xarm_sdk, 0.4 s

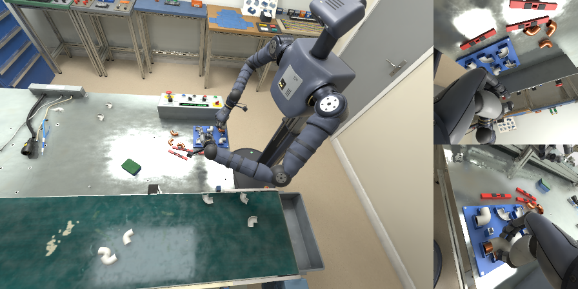R 345 -132 76, -3 0 -100, 84 55 -2, 21, tips 15 28 124, 23 64 125, 7 64 125, -9 41 63, -21 40 57. L 520 -14 218, 2 -100 7, 20 7 98, 0, tips 15 -36 124, 16 -58 126, 6 -44 74, -10 -40 66, -22 -39 59. Base. Camera 694 583 1011, -24 -51 -83, -96 25 13
right.set_servo_cartesian([345.1, -132.5, 76.0, -178.6, -0.6, 123.0])
right.set_gripper_position(185)
right.move_thumb(15.3, 28.3, 124.3)
right.move_index(23.5, 64.2, 125.3)
right.move_middle(6.5, 64.2, 124.8)
right.move_ring(-9.5, 41.0, 62.7)
right.move_little(-21.1, 40.1, 56.5)
left.set_servo_cartesian([519.9, -13.6, 218.4, 86.0, 11.4, 0.6])
left.set_gripper_position(0)
left.move_thumb(14.9, -36.1, 124.3)
left.move_index(16.0, -57.6, 125.7)
left.move_middle(6.4, -43.9, 74.5)
left.move_ring(-9.6, -40.3, 66.1)
left.move_little(-21.8, -39.0, 59.2)
base.move(0.0, 0.0, 0.0)

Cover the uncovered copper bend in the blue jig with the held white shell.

right.set_servo_cartesian([343.6, -133.6, 71.9, -179.7, 0.3, 124.0])
right.set_gripper_position(157)
right.move_thumb(14.8, 30.5, 123.5)
right.move_index(23.3, 63.2, 125.1)
right.move_middle(6.5, 63.7, 125.1)
right.move_little(-20.9, 40.2, 56.4)
left.set_servo_cartesian([520.3, -13.5, 218.1, 86.0, 11.4, 0.7])
left.move_thumb(14.9, -36.4, 124.0)
left.move_index(15.3, -58.1, 125.7)
left.move_middle(6.4, -44.0, 73.7)
left.move_ring(-9.6, -40.4, 65.5)
left.move_little(-21.6, -38.9, 59.1)
